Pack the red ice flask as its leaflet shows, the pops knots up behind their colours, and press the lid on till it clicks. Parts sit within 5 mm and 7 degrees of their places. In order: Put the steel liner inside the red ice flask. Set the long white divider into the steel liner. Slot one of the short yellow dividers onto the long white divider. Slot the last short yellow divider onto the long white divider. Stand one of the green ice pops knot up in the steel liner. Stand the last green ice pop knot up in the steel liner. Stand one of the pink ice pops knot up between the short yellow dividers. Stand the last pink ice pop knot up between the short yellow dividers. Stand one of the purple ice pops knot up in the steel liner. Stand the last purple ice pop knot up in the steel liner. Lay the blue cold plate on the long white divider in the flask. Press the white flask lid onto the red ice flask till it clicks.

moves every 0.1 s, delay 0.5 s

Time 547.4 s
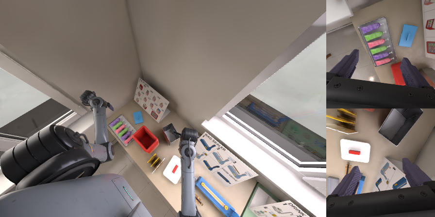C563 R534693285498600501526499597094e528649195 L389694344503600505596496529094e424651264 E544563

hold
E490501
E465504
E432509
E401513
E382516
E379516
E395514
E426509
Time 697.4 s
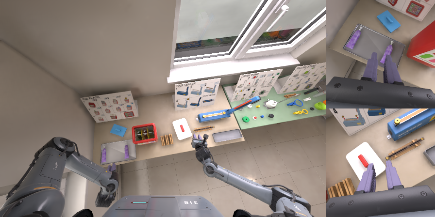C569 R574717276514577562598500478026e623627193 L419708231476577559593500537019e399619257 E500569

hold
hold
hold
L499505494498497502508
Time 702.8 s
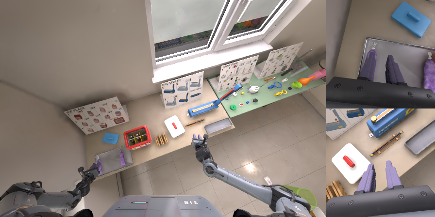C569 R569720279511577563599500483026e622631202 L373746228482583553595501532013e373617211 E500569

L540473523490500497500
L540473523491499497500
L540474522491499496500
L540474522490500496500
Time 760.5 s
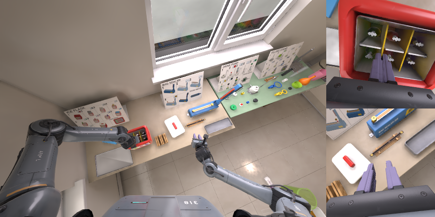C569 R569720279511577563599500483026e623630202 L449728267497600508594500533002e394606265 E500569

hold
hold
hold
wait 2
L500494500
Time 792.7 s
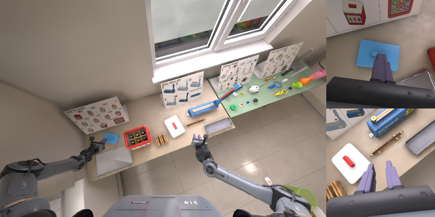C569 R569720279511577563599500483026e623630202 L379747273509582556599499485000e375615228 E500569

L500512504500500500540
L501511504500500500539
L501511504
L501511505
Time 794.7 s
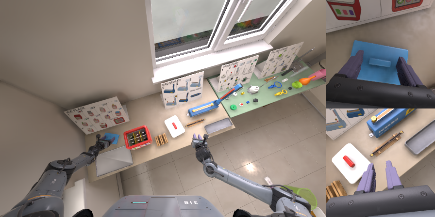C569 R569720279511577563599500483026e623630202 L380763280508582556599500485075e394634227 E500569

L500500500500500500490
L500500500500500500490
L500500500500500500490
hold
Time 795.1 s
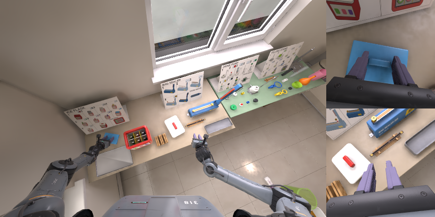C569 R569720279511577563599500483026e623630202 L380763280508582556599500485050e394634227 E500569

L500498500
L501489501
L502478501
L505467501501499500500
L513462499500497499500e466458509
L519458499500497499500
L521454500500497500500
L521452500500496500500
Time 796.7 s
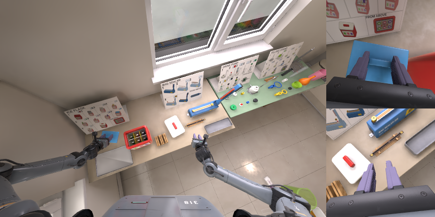C569 R569720279511577563599500483026e622630202 L397722279502583556600500496050e364594225 E500569

L551494499500491500500
L552498497500490500500
L551499498500490500500
L547500499500491500500
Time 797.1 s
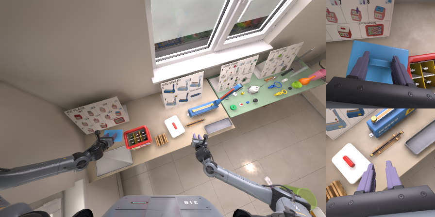C569 R569720279511577563599500483026e622631202 L413708279495582557600500508050e364594227 E500569

L542500499500492500500
L529502499500494500500
L514505500500497500500
L504506499
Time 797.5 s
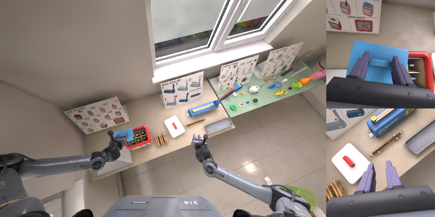C569 R569720279511577563599500483026e622631202 L435705278487582555597500523050e375609237 E500569

L501504499
hold
L501500501
hold
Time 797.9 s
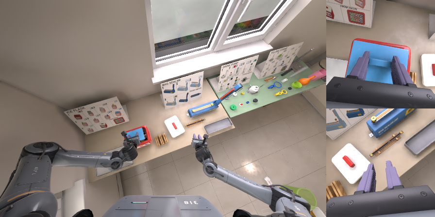C569 R570720279511577563599500483026e622631202 L451706278482582553594500533050e386618246 E500569

hold
L500507500500499500500
L499515500
L500517499
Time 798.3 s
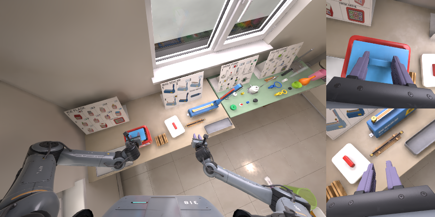C569 R569720279511577563599500483026e622631202 L452707277481583553594500533050e387619245 E500569

L500514500
L499513500
L499513500
L500512499
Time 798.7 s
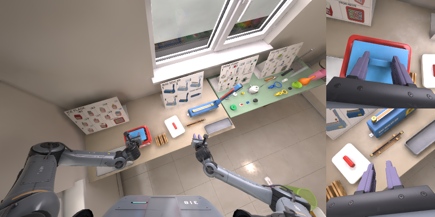C569 R569720279511577563599500483026e622631202 L452711277481583553594500534050e388621244 E500569

L501510499
L500507500
L500503501
hold
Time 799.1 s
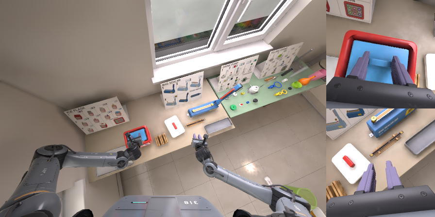C569 R569720279511577563599500483026e622631202 L451717277481583553594500534050e389624242 E500569

L500500500
hold
hold
L500500500500500500513
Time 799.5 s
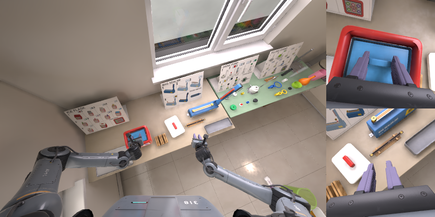C569 R569720279511577563599500483026e622631202 L452721277481582553594500534050e390625241 E500569

hold
hold
hold
hold
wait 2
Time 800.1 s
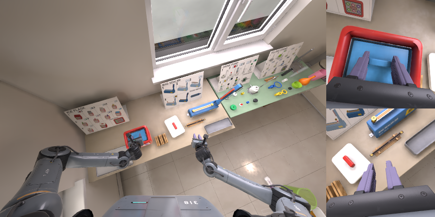C569 R569720279511577563599500483026e622631202 L452721277481582553594500534050e391625241 E500569

hold
R493505505500496500524 L500488500
R485511510500492500500 L499477499
R476516515500488500500 L494476499
R471520518500484500500 L489482496
R468523520500482500500 L477490491499500500500
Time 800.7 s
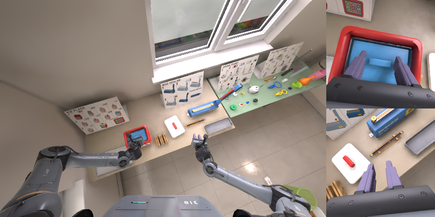C569 R569720279511577563599500483026e622631202 L452721277481582553594500534063e391625241 E500569

R467523521500482501500 L465497487
R466523520500482501500 L455499483499500500500
R468523520500482500500 L451499482
R469522519500483500500 L449501481499500499500
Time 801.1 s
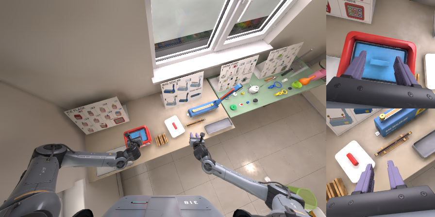C569 R562726284502577564600500498047e618634207 L450712277481582553594500534063e386620244 E500569

R471520517499484500500 L449503480
R478515513499488500500 L450507480499500500500
R487510509500492500500 L451512481499500500500e483479474
R494505503500495500500 L453516482499500499500
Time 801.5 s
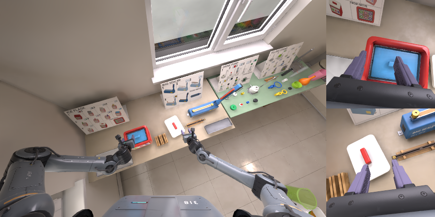C569 R547736293484576563597500525050e610639217 L434710271481583552594500534063e375610236 E500569

R497502501 L457518482
L468514488499500500500
L479510492
L489505497
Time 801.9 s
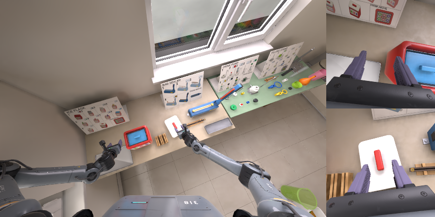C569 R536744300472577558590500544050e602642225 L412712262482584551594500534063e365599224 E500569

L495502498
hold
hold
hold
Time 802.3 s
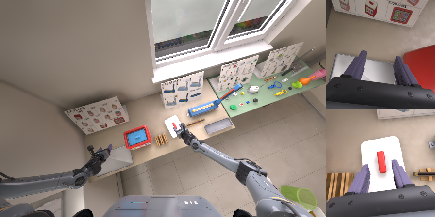C569 R535745301470577557588500547050e602642226 L395719256482585550594500534063e363595219 E500569

R498508503
R496516508
R494521511
R494522511
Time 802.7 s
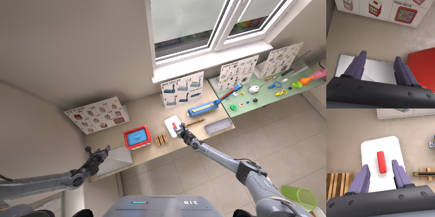C569 R535745301470577557588500547050e602642226 L393720255482585550594500534063e363595219 E500569

R495519509
R496515507
R498512505
R498509504
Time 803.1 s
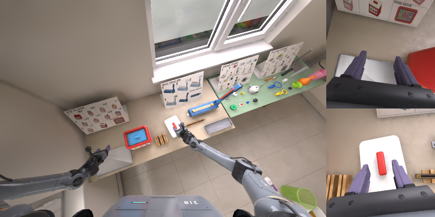C569 R533751304470577557588500547050e595644228 L393720255482585550594500534063e363595219 E500569

R499506502
R499503501
hold
hold
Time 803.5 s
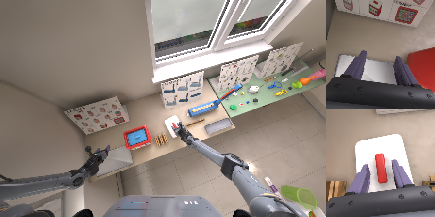C569 R531758307470577557588500547050e585646232 L393720255482585550594500534063e363595219 E500569

R500500500
hold
R500501501500500500460
R499502501500500500460
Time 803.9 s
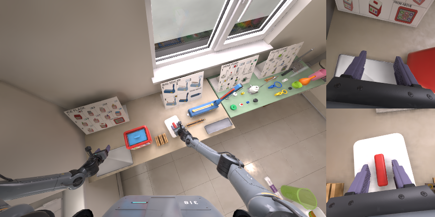C569 R531760308470577557588500547050e583646233 L393720255482585550594500534063e363595219 E500569

R499502501500500500460
hold
hold
R500500500500500500461
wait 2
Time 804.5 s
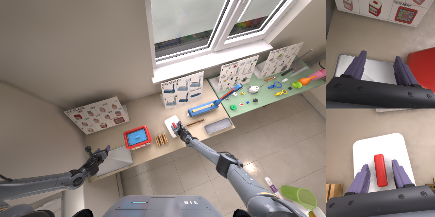C569 R531760308470577557588500547050e582647233 L393720255482585550594500534063e363595219 E500569

hold
hold
hold
R499489500
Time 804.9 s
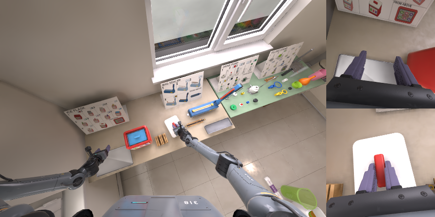C569 R531760308470577557588500547022e581647233 L393720255482585550594500534063e363595219 E500569

R496476499500498500500
R489464496500494500500
R480457493500490501500
R474453491500488501500
R473453491500487500500e525488502
R473452491500486500500
R473452491500486501500
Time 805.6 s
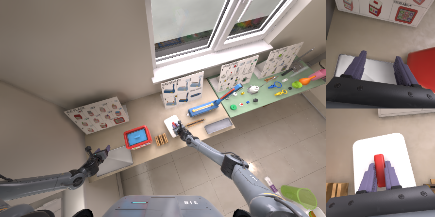C569 R529751307468577555586499550022e591644232 L393720255482585550594500534063e363595219 E500569

R472452491500486501500
R469454490500485500500
R466459488500484500500
R463465487500482501500 L500500500
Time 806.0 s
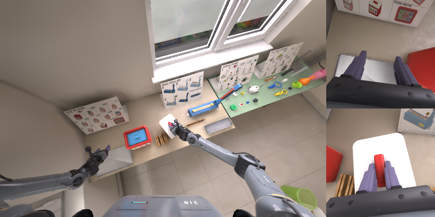C569 R517730303458577548575500566022e603639233 L393720255482585550594500534063e363595219 E500569

R462474486500481501500
R462483486500481500500
R461491485500480500500
R462496485500481500500
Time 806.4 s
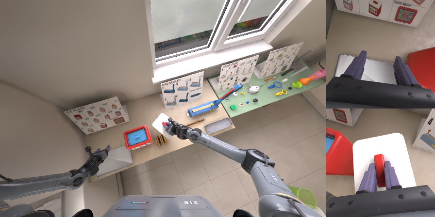C569 R504711298448577538559500581022e607634239 L393720255482585550594500534063e363595219 E500569

R463498486500481500500
R464499485500481500500
R464499485499481500500
R464499484499481500500e463498516
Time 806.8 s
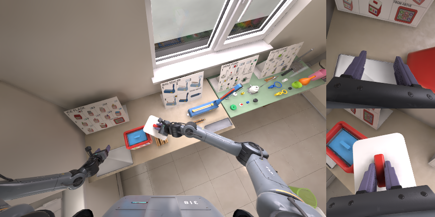C569 R487703291440577521532500595022e599633248 L393720255482585550594500534063e363595219 E500569

R464499485500481500500
R465499485500482500500
R468499486500483500500
R472500488500485500500
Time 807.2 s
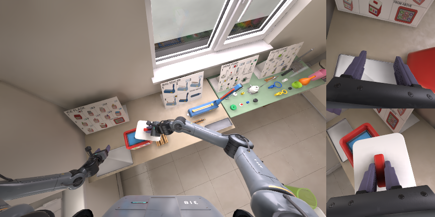C569 R471702284436577502504500600022e585633257 L393720255482585550594500534063e363595219 E500569

R482503493500490500500
R492505497500496500500
R499505499500498500500
R499503499
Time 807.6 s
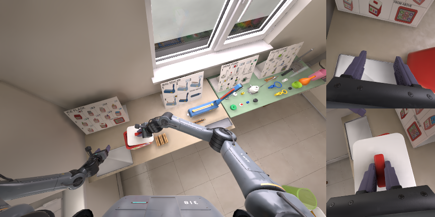C569 R456702278438577485476500597022e567630264 L393720255482585550594500534063e363595219 E500569

hold
hold
hold
R500507500
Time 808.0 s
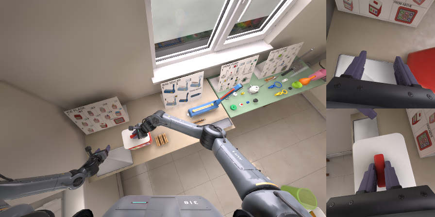C569 R451704275440577478467500594022e559629265 L393720255482585550594500534063e363595219 E500569

R499513500
R499512500
R500509500
R500507500
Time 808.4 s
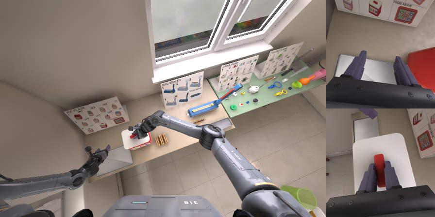C569 R451704275440577478466500594022e559629265 L393720255482585550594500534063e363595219 E500569

R500506500
R500504500
R500503500
hold
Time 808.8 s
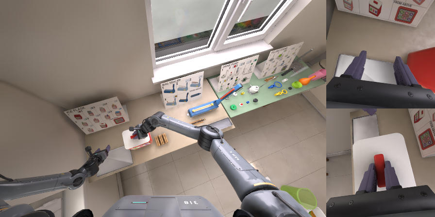C569 R451710275440577478466500594022e557629264 L393720255482585550594500534063e363595219 E500569

hold
R500506500
R500508500
R500511500
R500513500
hold
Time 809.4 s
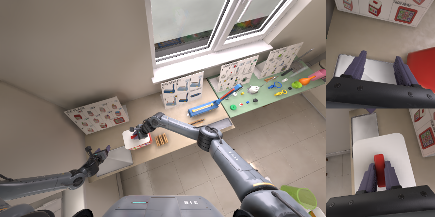C569 R450711275439577478466500594022e556630264 L393720255482585550594500534063e363595219 E500569

hold
R500509500
R500505500
R500502500
R499499500
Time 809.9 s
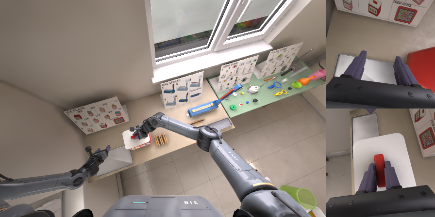C569 R446712275439576478467500594022e552630262 L389721255482585550594500533063e359596219 E500569

R499498500
R499497500
hold
hold
R499499500500500499528
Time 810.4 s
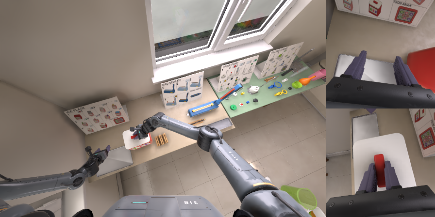C569 R451711275439576478466500594022e557630264 L393720255482585550594500534063e363595219 E500569

R499500500
hold
hold
hold
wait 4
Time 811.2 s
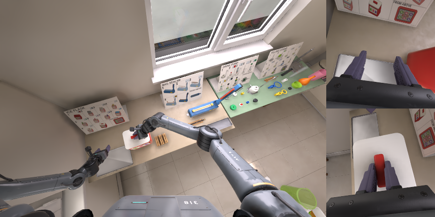C569 R450711275439576478466500594024e556630264 L393720255482585550594500534063e363595219 E500569

R506494502
R512486504
R517481507
R520478507e526498503
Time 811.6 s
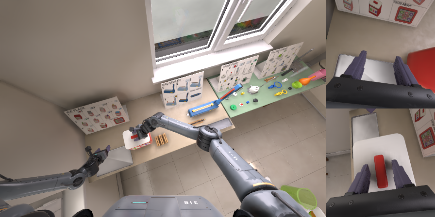C569 R450711275440577478466500594050e556629264 L393720255482585550594500534063e363595219 E500569

R525474508e531496504
R529472509e533492506
R529471511500500500500
R527474510
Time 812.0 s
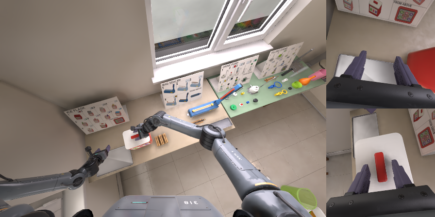C569 R455706277440577478466500594050e562628266 L393720255482585550594500534063e363595219 E500569

R520481507
R512488504
R505494501
R502498501
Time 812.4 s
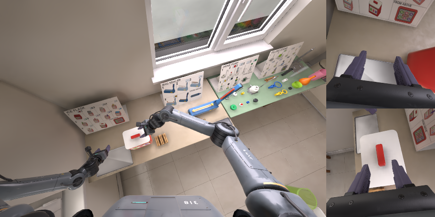C569 R467693281440577479467500594050e576625268 L393720255482585550594500534063e363595219 E500569

hold
R500500500
hold
hold
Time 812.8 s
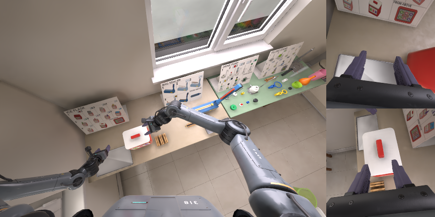C569 R473687283440577479466500594050e582623269 L393720255482585550594500534063e363595219 E500569

hold
hold
hold
hold
R499500500
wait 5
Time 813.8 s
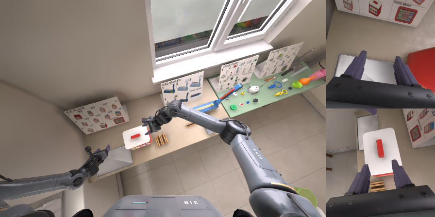C569 R473687283440577478466500594050e582622269 L393720255482585550594500534063e363595219 E500569

hold
hold
hold
hold
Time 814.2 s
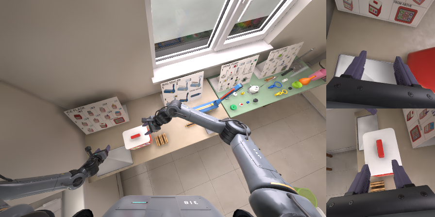C569 R473687283440577478466500594050e582622269 L393720255482585550594500534063e363595219 E500569

hold
hold
hold
hold
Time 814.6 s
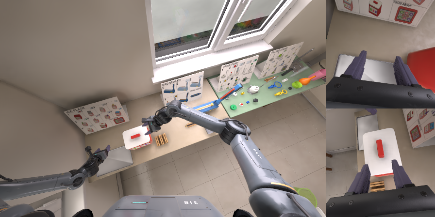C569 R473687283440577478466500594050e582622269 L393720255482585550594500534063e363595219 E500569

done
